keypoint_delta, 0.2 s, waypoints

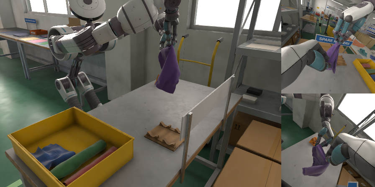R 160 211 1138, 0 100 0, 40 0 92, 0, tips 18 49 153, 26 63 154, 5 62 154. L 140 289 1236, -41 67 -62, -83 -1 55, 0, tips 20 -49 153, 29 -65 155, 6 -57 153. Base. Camera 1465, 0 42 91, 100 -1 0

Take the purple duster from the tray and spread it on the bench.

R500500500t506527489i502483492m502492495 L500500500t505469487i500523490m501506496 B500500500
